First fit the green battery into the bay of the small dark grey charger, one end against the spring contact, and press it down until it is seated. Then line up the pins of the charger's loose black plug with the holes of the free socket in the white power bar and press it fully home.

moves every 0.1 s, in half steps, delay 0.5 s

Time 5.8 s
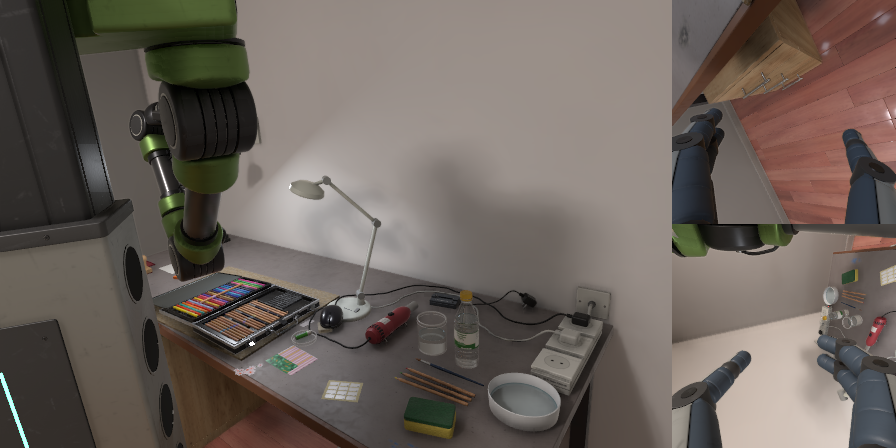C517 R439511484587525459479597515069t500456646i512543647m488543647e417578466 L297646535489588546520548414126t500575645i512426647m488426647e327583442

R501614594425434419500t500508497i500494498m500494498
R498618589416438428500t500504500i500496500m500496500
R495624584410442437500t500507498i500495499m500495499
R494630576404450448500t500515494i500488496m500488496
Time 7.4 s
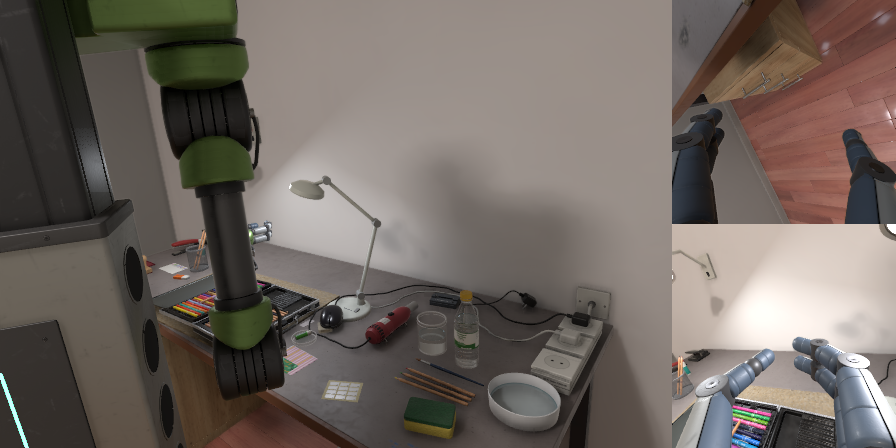C517 R440587532538510592592507461020t500481645i512518647m488518647e458598392 L297646535489588547520548414126t500575645i512426647m488426647e327583442

R539576406427534546500
R544572404432540551500
R552570404437546554500
R560566405443552557500
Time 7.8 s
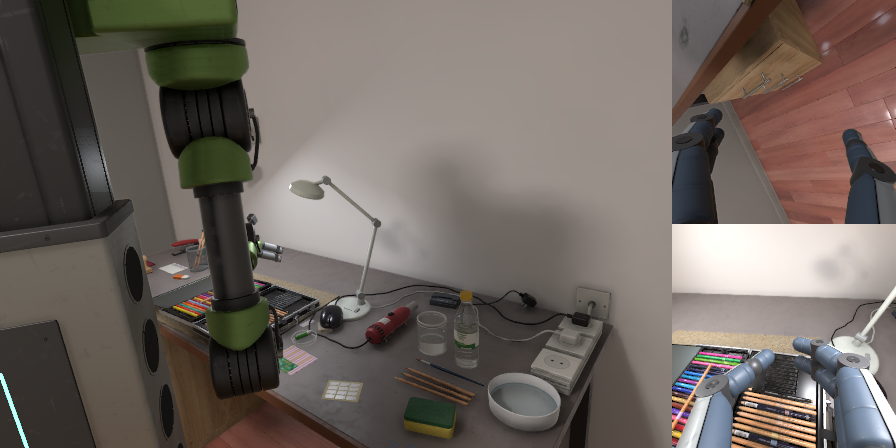C517 R447604523541556573587500451020t500481646i512518647m488518647e457598392 L297646535489588546520548414126t500575645i512426647m488426647e327583442

R570562405450560560500
R573556412461562560500
R554538437474548544500
R529520463
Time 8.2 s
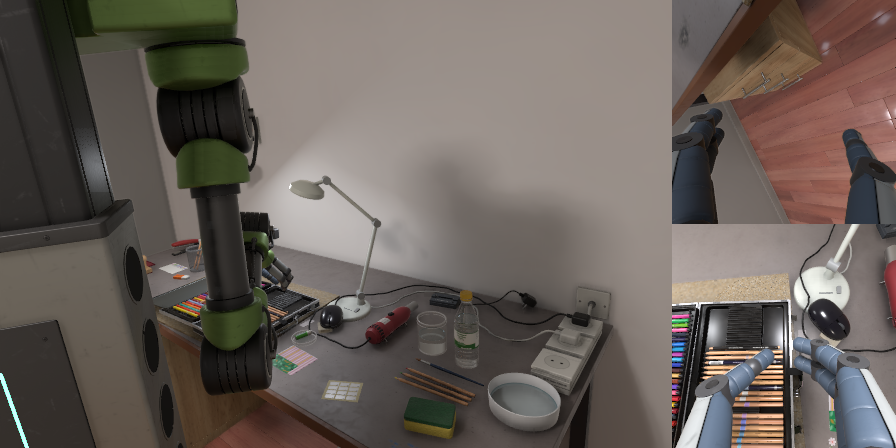C517 R453618507532588536577498436020t500481646i512518647m488518647e453599395 L297646535489588546520548414126t500575645i512426647m488426647e327583442

hold
hold
hold
hold
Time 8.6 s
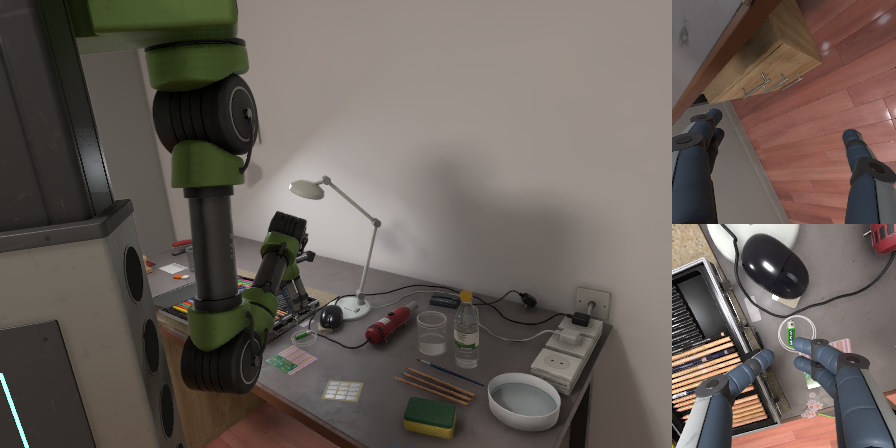C517 R464628492506600504552500415020t500481646i512518647m488518647e447599395 L297646535489588546520548414126t500575645i512426647m488426647e327583442

R503530505500494498500
R506560511500488498500
R506574511500488498500
R504566509500490498500
R503554505
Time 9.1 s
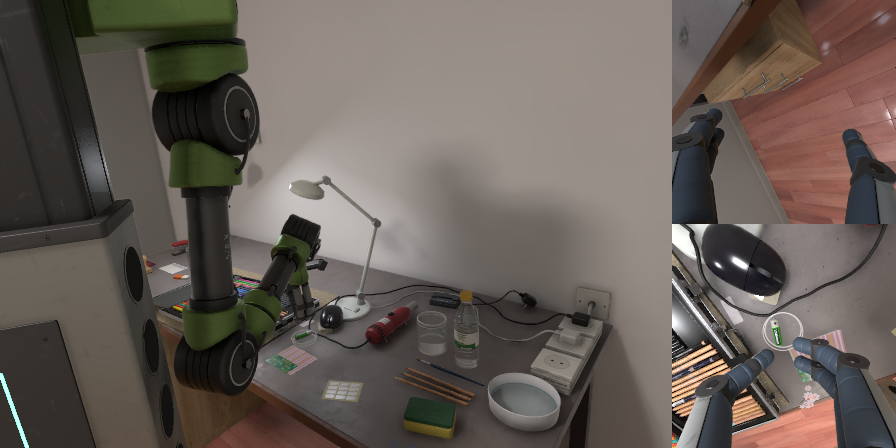C517 R466630489499600500546500411020t500481646i512518647m488518647e445599396 L297646535489588546520548414126t500575645i512426647m488426647e327583442

R500542500
R500526498
hold
hold
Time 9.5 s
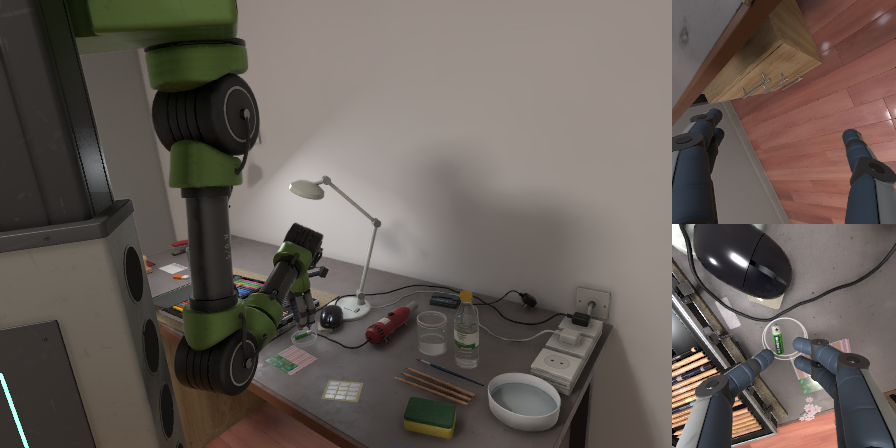C517 R466637490500600500550500413020t500481646i512518647m488518647e445599396 L297646535489588546520548414126t500575645i512426647m488426647e327583442

hold
R502500498t500504500i500496500m500496500
R502496498i500495500m500495500
Rt500505500i500495500m500495500
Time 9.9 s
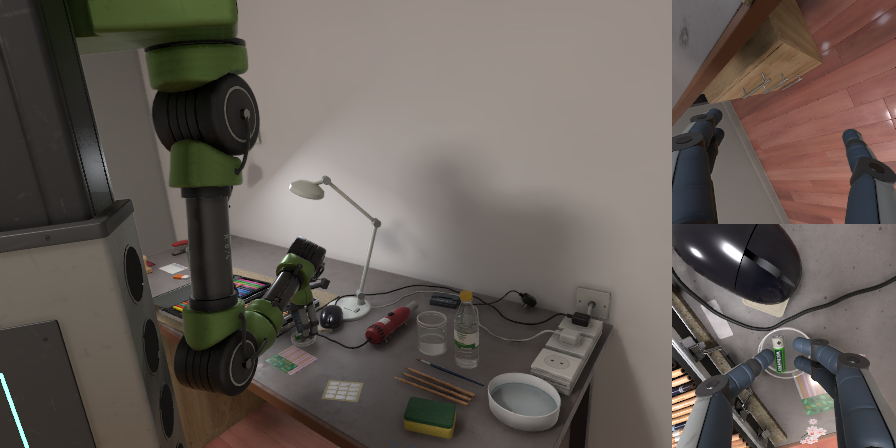C517 R467645491501600500552499414020t500481645i512518647m488518647e445599396 L297646535489588547520548414126t500575645i512426647m488426647e327583442

Rt500505500i500495500m500495500 L500498498
Rt500505500i500495500m500495500
R500492498t500499500i500497500m500494500
R500474498t500506498i500495498m500495498
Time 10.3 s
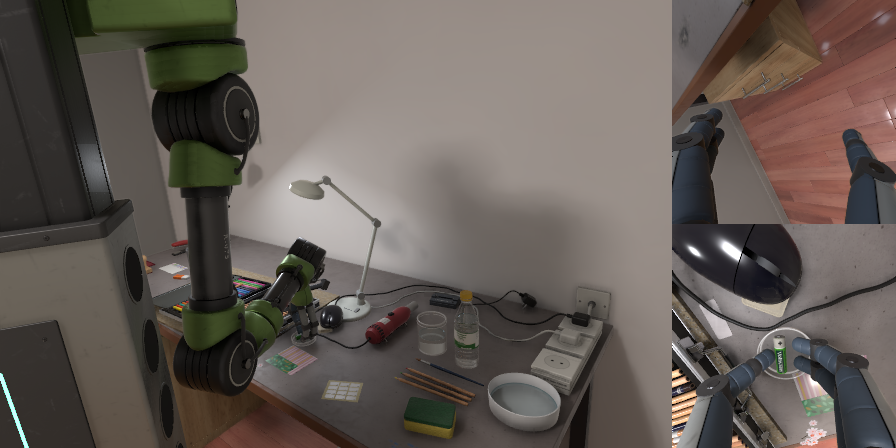C517 R467645491501600500552499414017t500483645i512516647m488517647e445599396 L297646535489588547520548414126t500575645i512426647m488426647e327583442

R504450501502502500500t500517492i500487494m500488494
R518432503504508503500t500527485i500481490m500482490
R535420506506516503500t500527484i500479489m500480489
R563410511509530504500i500479489m500479489
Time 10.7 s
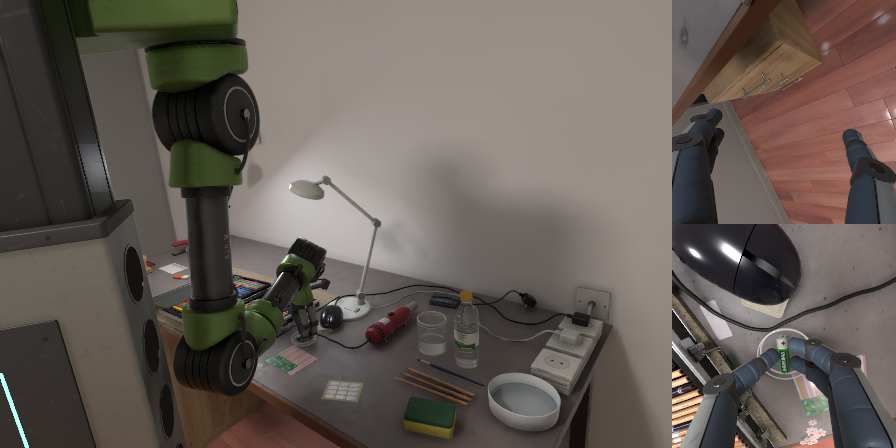C517 R467644491501600500552499414008t500487646i512512647m488512647e445599396 L297646535489588546520548414126t500575645i512426647m488426647e327583442

R586402518511542504500t500523487m500480490
R602400519513548506500t500519491i500482492m500483492
R610406520513550506500t500515493i500485493m500486493
R614422519513550508500t500512495i500488495m500489495
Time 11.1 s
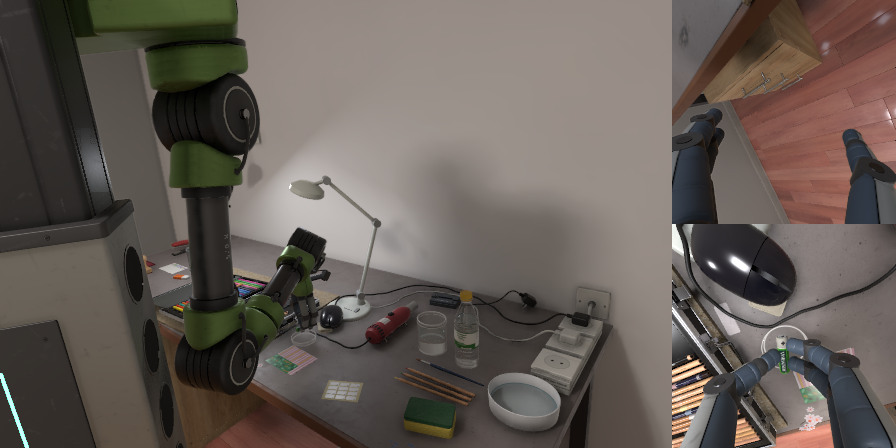C517 R468637491500600501550501413004t500489644i512510646m488510646e445599397 L297646535489588546520548414126t500575645i512426647m488426647e327583442

R620440520510550510500t500508497i500492497m500492497
R626462523508548514500t500504499i500495498m500495498
R633482528505544515500t500503499i500496498m500496498
R636504535505536517500
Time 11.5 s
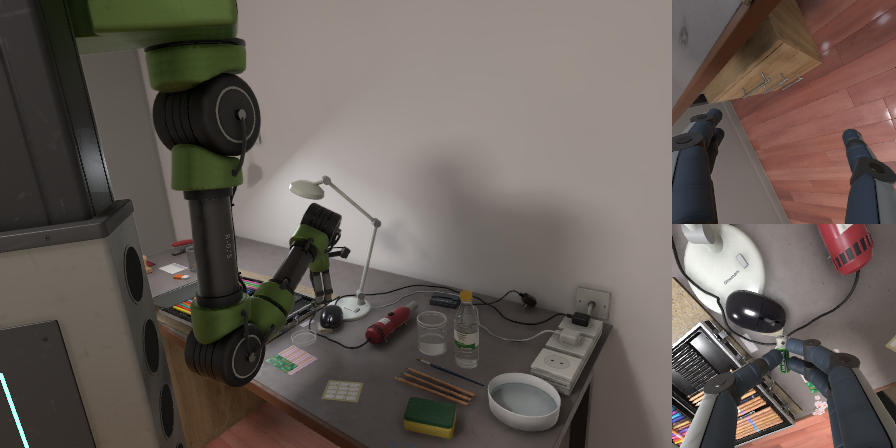C517 R482621494498600508529508405003t500490644i512510646m488510646e446600404 L297646535489588546520548414126t500575645i512426647m488426647e327583442

R635518541503530517500m500496499
R634524547500522512500i500496499m500497499
R631524550499516508500
R630522554493518503500
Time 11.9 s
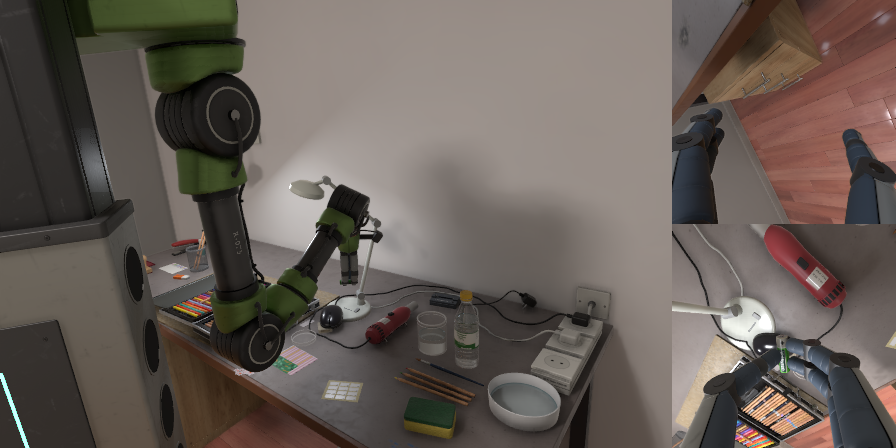C517 R498613498495599514505514401005t500489645i512511647m488510646e453601415 L297646535489588547520548414126t500575645i512426647m488426647e327583442

R628520558489522496500
R623526559483532491500
R619536562480540486500
R613552563477546484500
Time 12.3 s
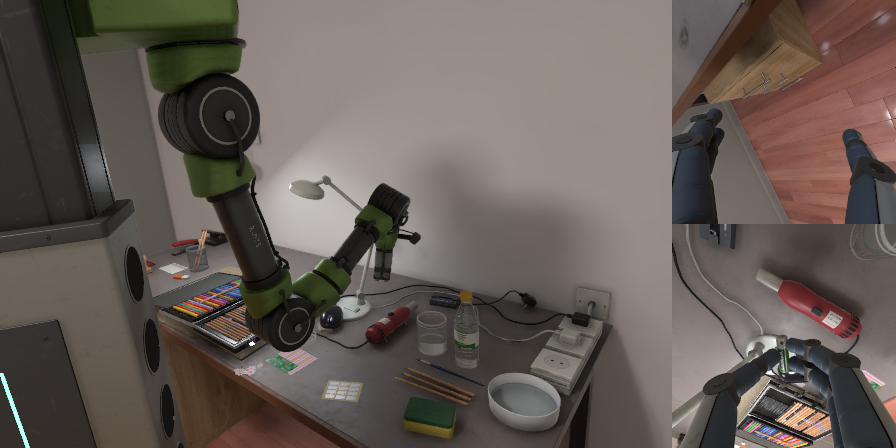C517 R523615505487598516484514402006t500488645i512511647m488511647e466599426 L297646535489588546520548414126t500575645i512426647m488426647e327583442

R601558559477546482500
R569546543482534485500
R537524523
R513508508
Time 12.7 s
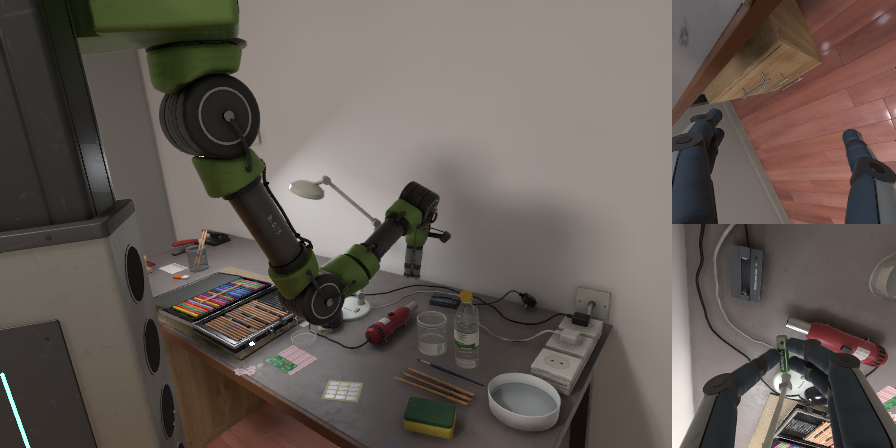C517 R544620515490599511471508405006t500488645i512511647m488511647e480594438 L297646535489588546520548414126t500575645i512426647m488426647e327583442

hold
hold
hold
R515522497502502500500
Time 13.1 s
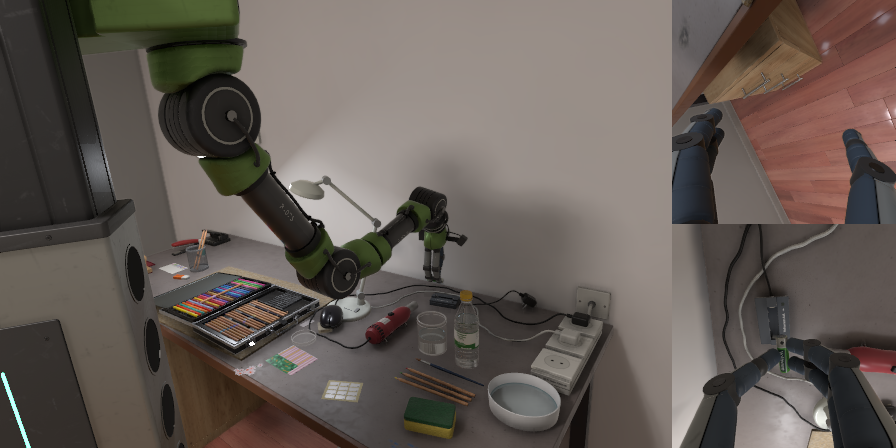C517 R559628523498600500450500413006t500488645i512511647m488511647e489586448 L297646535489588546520548414126t500575645i512426647m488426647e327583442

R528542493502504500500
R530554493
R519552493
R509536496500502500500
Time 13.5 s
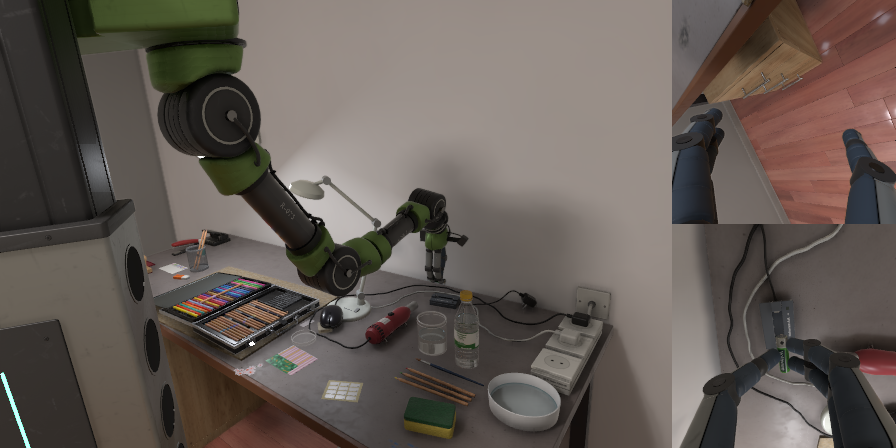C517 R560629524500600500449500414006t500488645i512511647m488511647e489585450 L297646534489588546520548414126t500575645i512426647m488426647e327583442

hold
hold
hold
hold
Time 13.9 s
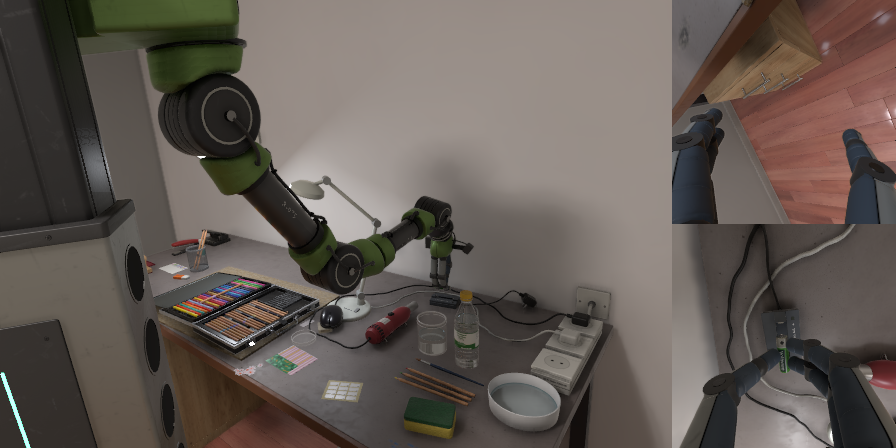C517 R564635524500600500447500415006t500488645i512511647m488511647e491585450 L297646535489588546520548414126t500575645i512426647m488426647e327583442

hold
hold
R496496497
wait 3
R498504500
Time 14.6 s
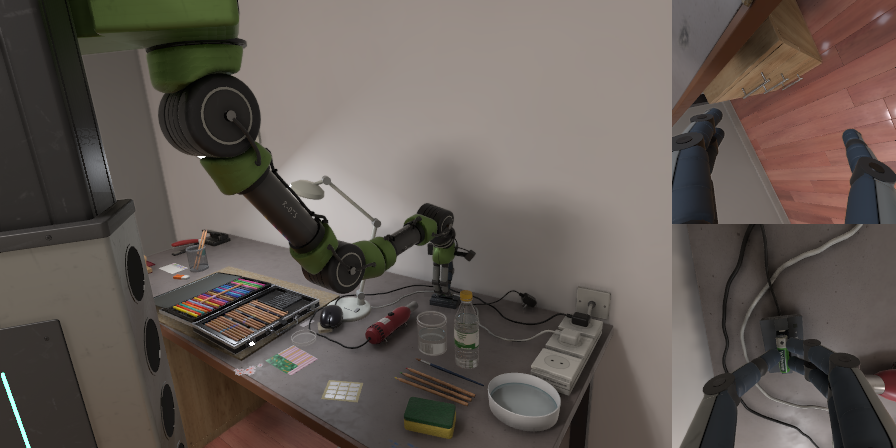C517 R565639523500600500447500415006t500488645i512511647m488511647e492584450 L297646535489588546520548414126t500575645i512426647m488426647e327583442

R500512498
R500518498
R500520498
R498524498502500502500t500503499m500497499
R496528497i500498499
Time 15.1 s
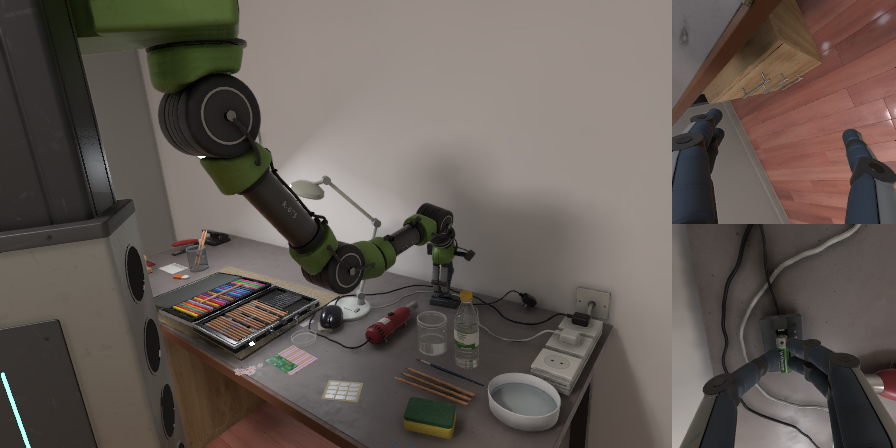C517 R565639523500600500447500415006t500488645i512511647m488511647e491584450 L297646535489588546520548414126t500575645i512426647m488426647e327583442

R496528497i500497499
Ri500497499
hold
R497526495498498502500
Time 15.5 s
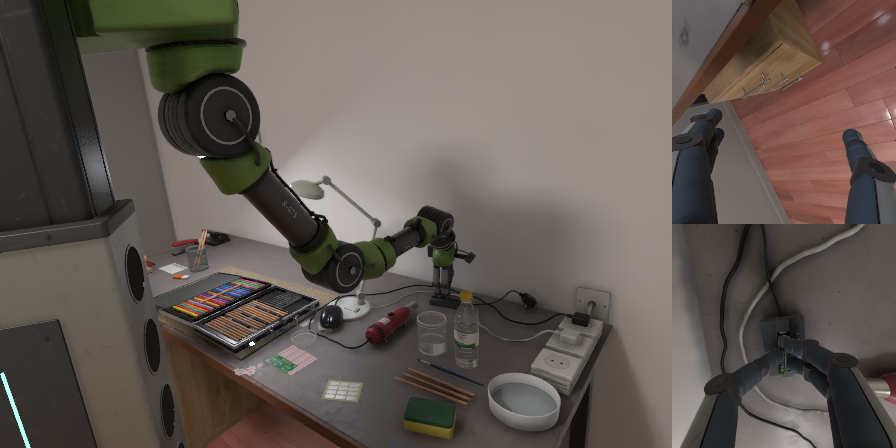C517 R565641524500600501447501415002t500490644i512509646m488509646e492584450 L297646534489588547520548414126t500575645i512426647m488426647e327583442

hold
hold
hold
R496514497494500497500
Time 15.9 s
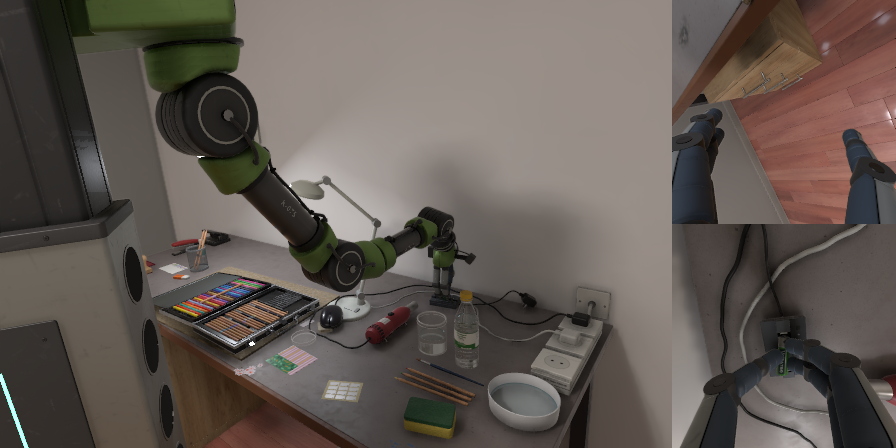C517 R565641524500600501446501416003t500489644i512510646m488509646e492584450 L297646534489588547520548414126t500575645i512426647m488426647e327583442

R496504499491500492500
R496500501486500487500
R496496501483498483500
R494492501481496480500
R494490501482492478500
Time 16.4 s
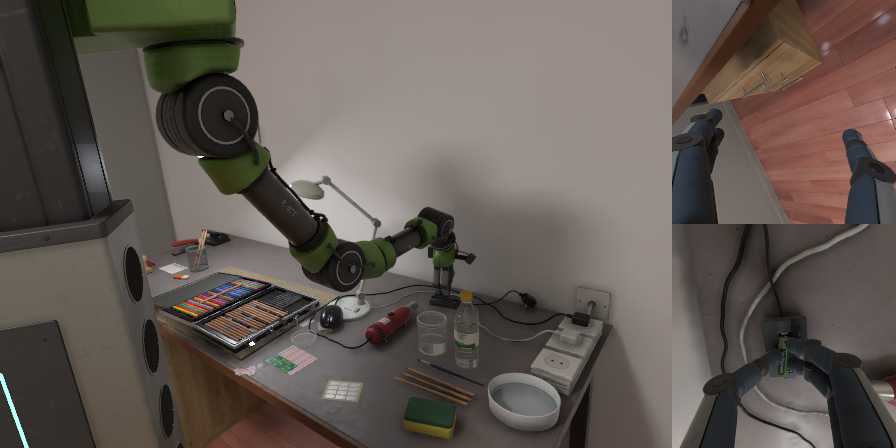C517 R565641524500600501447501415003t500490644i512511646m488510646e492584451 L297646534489588547520548414126t500575645i512426647m488426647e327583442

R494488499485486481500i500499500
R495486495490480486500
R495488493495476493500i500499500
R495490493499476496500t500502499m500498499
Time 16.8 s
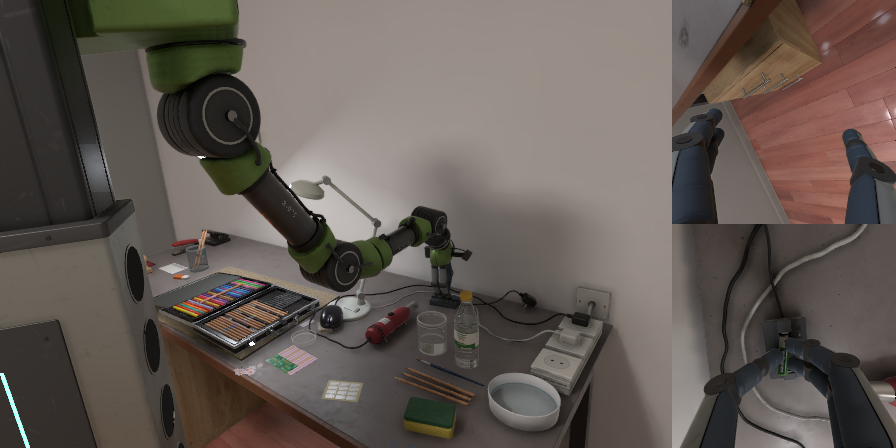C517 R565641524508600494447499415002t500490644i512509646m488510646e491584452 L297646535489588546520548414126t500575645i512426647m488426647e327583442

R497494495500482498500t500503499i500497499m500498499
hold
R498498498500496500500m500498499
Rt500497503i500500502m500501502
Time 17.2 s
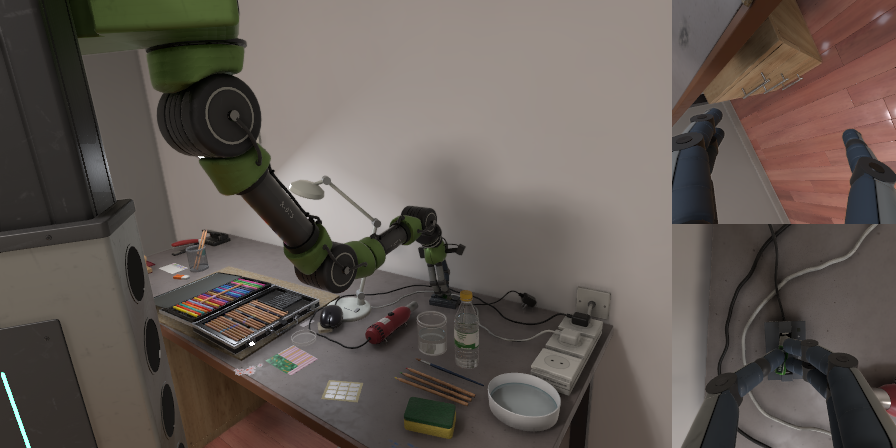C517 R565639524518597487454497411000t500492643i512508645m488508645e488585452 L297646535489588546520548414126t500575645i512426647m488426647e327583442

Rt500499503i500499502m500500502
Rm500499502
R500498498503504505500t500485501i500512500m500511500
R503498496506510511500t500476501i500517500m500517500
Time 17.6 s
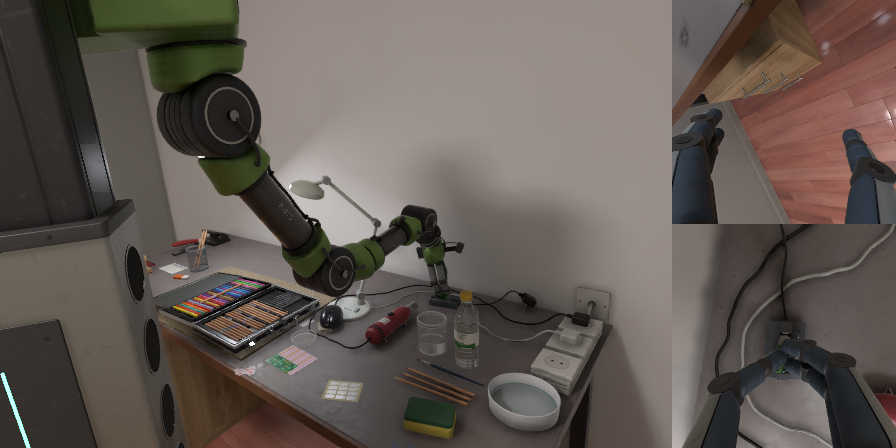C517 R564639524520597489462497407000t500494643i512506645m488506645e487586451 L297646535489588546520548414126t500575645i512426647m488426647e327583442

R505498497511516516500t500479500m500515500
R504494499515520521500t500492500i500509500
R502492498516522521500t500501500
R504492499516522523500
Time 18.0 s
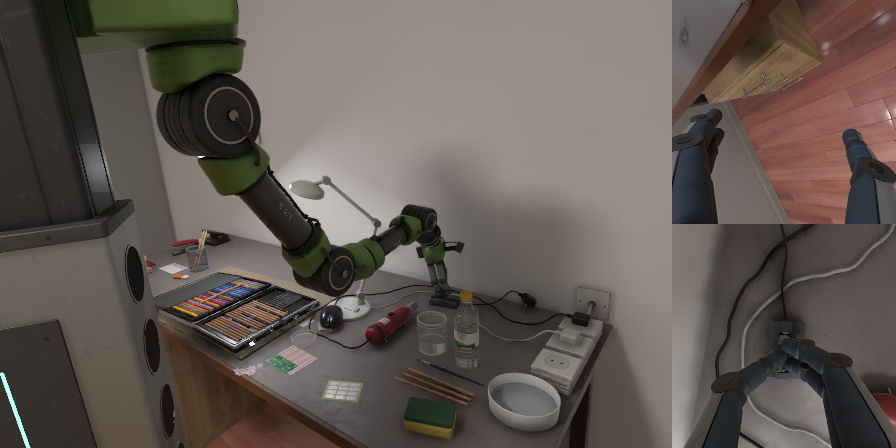C517 R564638523520597489463497407000t500494645i512506647m488506647e487586451 L297646534489588546520548414126t500575645i512426647m488426647e327583442

R504494499516522523500
R504494499516522523500t500501500
R502494498513518519500
hold
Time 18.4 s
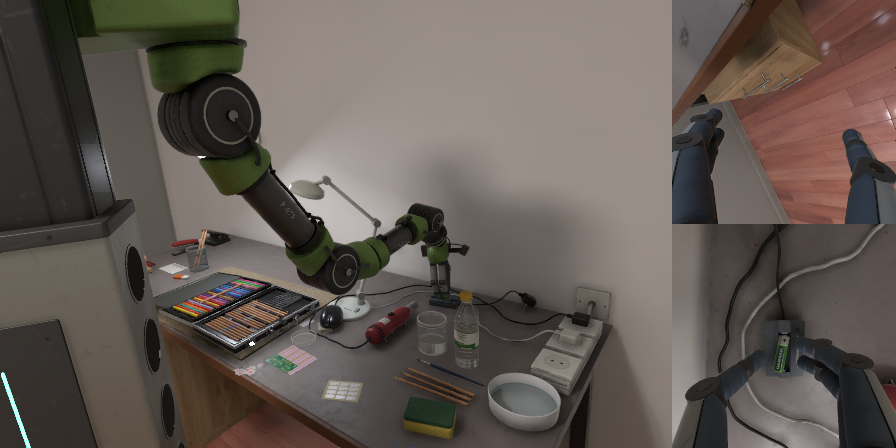C517 R565639523510599493455498411032t500473645i512522647m488522647e489585451 L297646535489588546520548414126t500575645i512426647m488426647e327583442

R498496500505506505500
hold
hold
hold
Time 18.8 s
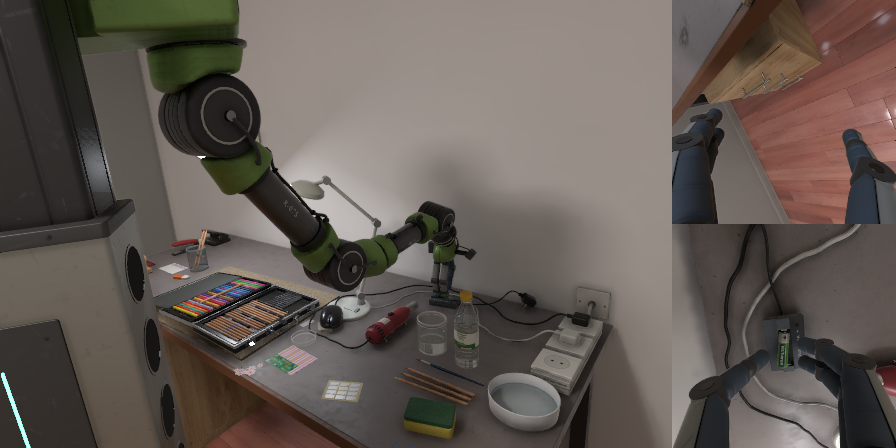C517 R565638524497600501444499417030t500475646i512523647m488523647e492584451 L297646535489588546520548414126t500575645i512426647m488426647e327583442

R496504497510506510500t500504500i500496500m500496500
R494512499519510520500t500504499i500497499m500497499
R494516499518510522500t500513496i500490497m500490497
R496514501514506515500t500503499i500497499m500497499
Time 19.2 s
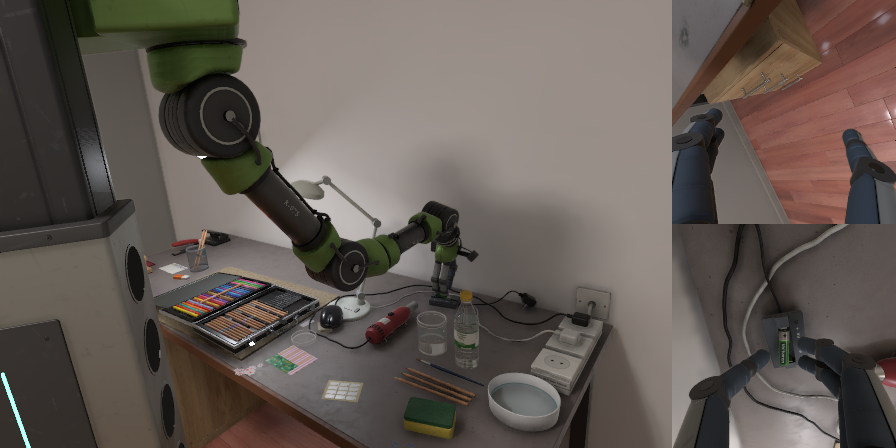C517 R565638524494600504441500419030t500476646i512523647m488523647e493583450 L297646535489588546520548414126t500575645i512426647m488426647e327583442

R498512500507504507500t500509497i500493498m500493498
R498512500t500499501i500501501m500501501
Rt500505499i500497500m500497500
Rt500494503i500504502m500504502
Ri500504502
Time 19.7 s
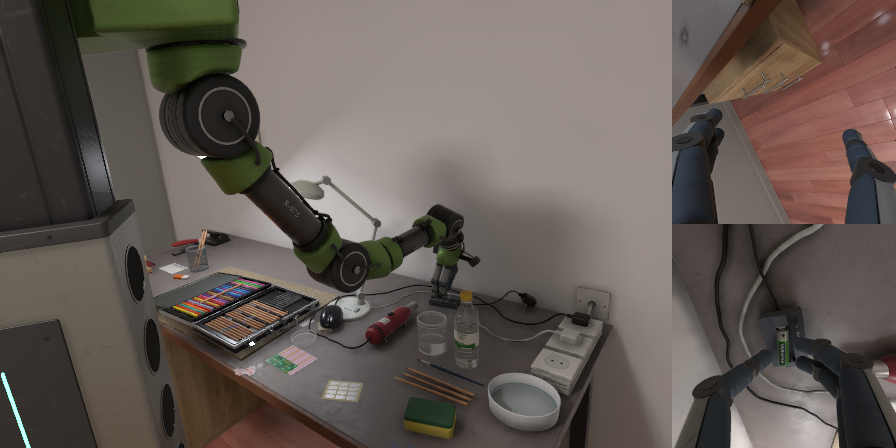C517 R564639524486598512438501422020t500481644i512518646m488518646e494583449 L297646535489588546520548414126t500575645i512426647m488426647e327583442

R498502498t500494502i500505502
Ri500506502
Ri500506502
R496502497493496503500i500507503
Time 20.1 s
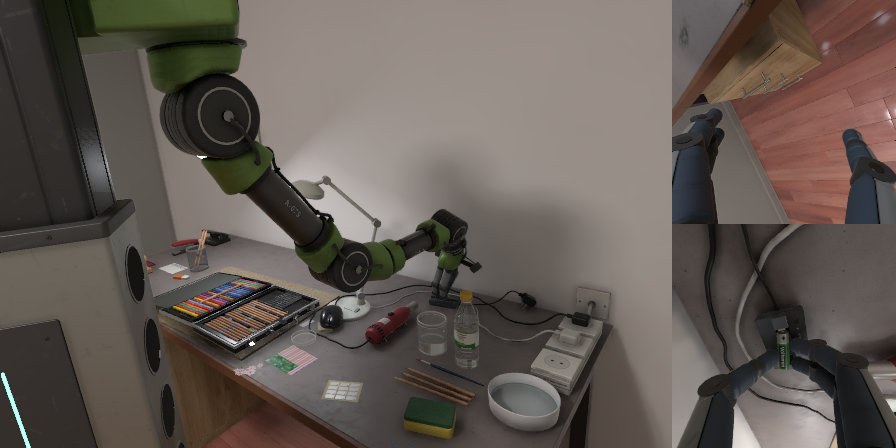C517 R564641525483597515437501423011t500486643i512515645m488515645e495583449 L297646535489588546520548414126t500575645i512426647m488426647e327583442

R498504500478492508500i500507503
R498504502474490509500i500508503
hold
R498504500489496504500i500508502
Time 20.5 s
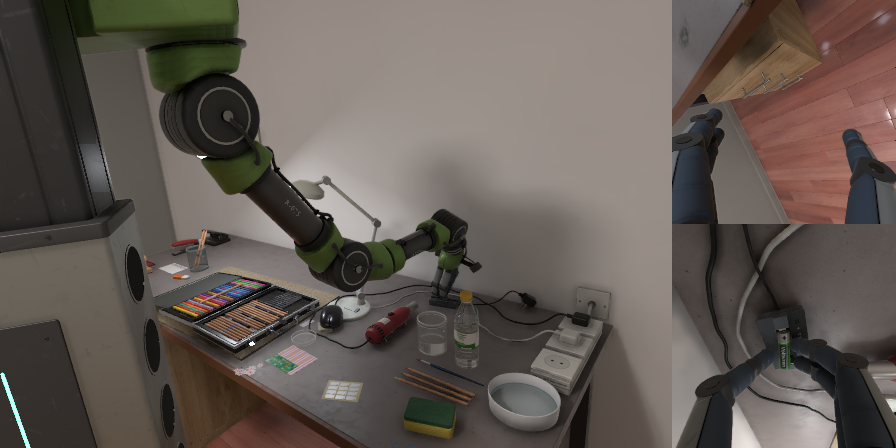C517 R564641525483597515437501423019t500480646i512515645m488518647e495583449 L297646535489588546520548414126t500575645i512426647m488426647e327583442

R496502497
hold
hold
R498500498t500504500i500497500m500496500
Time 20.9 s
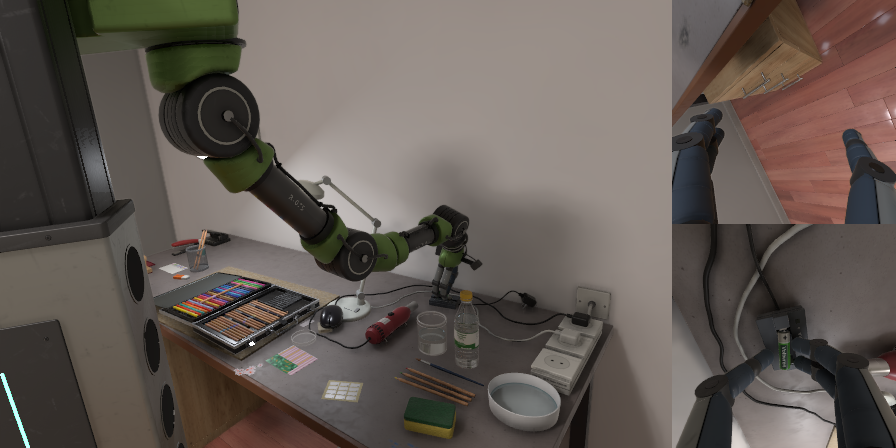C517 R564641525480598505440491421020t500480646i512517646m488518647e498579452 L297646535489588546520548414126t500575645i512426647m488426647e327583442

R500498498t500505500i500494500m500495500
Rt500501500i500493499m500495500
Ri500493499m500495500
Ri500493499m500500499
Ri500494500m500501500
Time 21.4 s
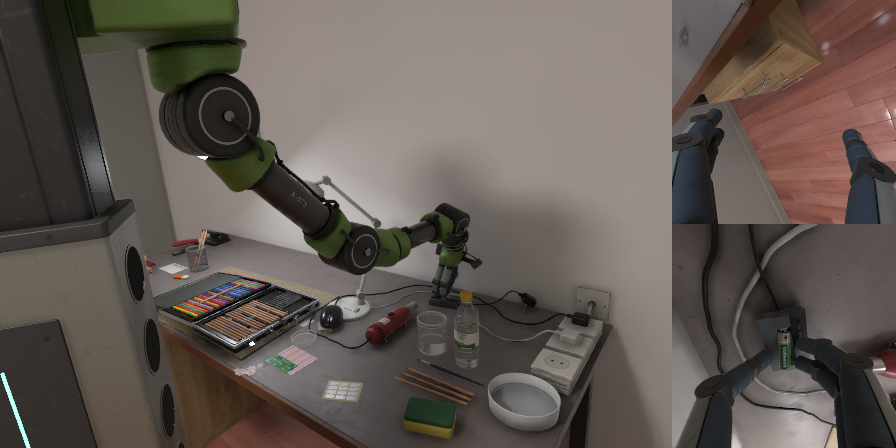C517 R565642525479598502441488420023t500480646i512522647m488518647e500577455 L297646535489588546520548414126t500575645i512426647m488426647e327583442

R498496498500498500500t500506498i500497499m500496499
R498494498502494500500t500517493i500489495m500487495
R498494498502490500500t500526487i500481491m500480491
R499490496502488502500t500529485i500478490m500478490
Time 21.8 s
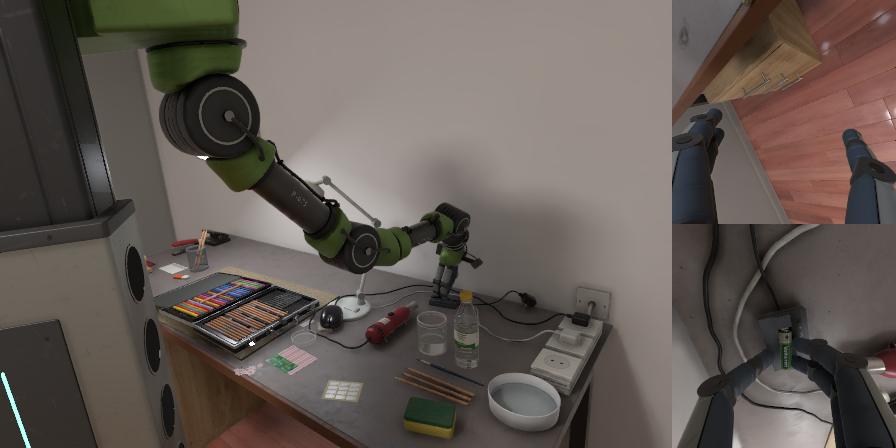C517 R565641525478598501441488420017t500481646i512516647m488514647e500577455 L297646535489588546520548414126t500575645i512426647m488426647e327583442

R497492495502484500500t500524488i500481491
R495498495500480500500t500515493i500487494m500486494
Rt500507497i500491496
R498496498t500507498i500492497m500491496
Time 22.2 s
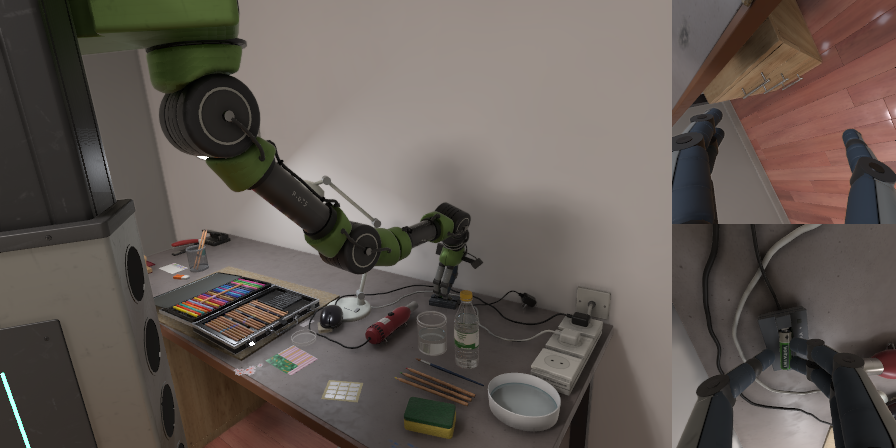C517 R565641525478598501442488419014t500482645i512514647m488512646e501577455 L297646535489588546520548414126t500575645i512426647m488426647e327583442

R498496498500496500500t500491507i500509504m500503504
Rt500492507m500502504
Rt500494506
R498502498t500497504
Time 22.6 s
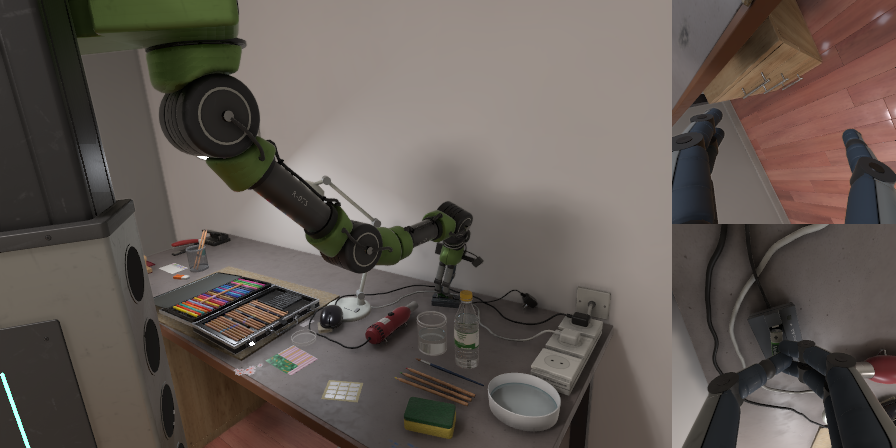C517 R564641524478598500450488414000t500499638i512503642m488502643e501576455 L297646535489588546520548414126t500575645i512426647m488426647e327583442

Rt500496502i500499500m500498499
R498498498t500493502i500501500m500501499
R498492498500502498500t500486502i500505500m500508499
R504488501498506487500t500483502i500509500m500515500
